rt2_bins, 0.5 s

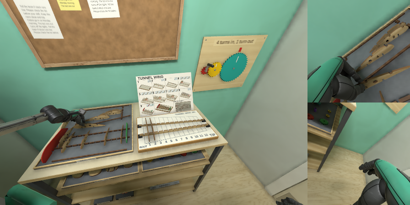R 301 -432 791, 0 0 -100, 100 0 0, 96, tips 15 -12 123, 21 106 124, 4 106 125, -13 107 122, -28 104 102. L 438 579 910, 9 5 -99, -87 -48 -10, 0, tips 15 -39 124, 16 -53 126, 7 -44 65, -9 -41 58, -21 -40 53. Base. Head 15 30. Camera 119 24 1373, 79 23 -56, 27 -96 -2

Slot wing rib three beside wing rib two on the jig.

0 128 128 128 128 128 128 0 128 128 128 128 128 128 128 128 128 128 128 128 128 128 128 135 92 187 129 129 159 255 128 128 128 128 128 128 128 128 128 127 127 128 128 128 127 128 128 128 128 128
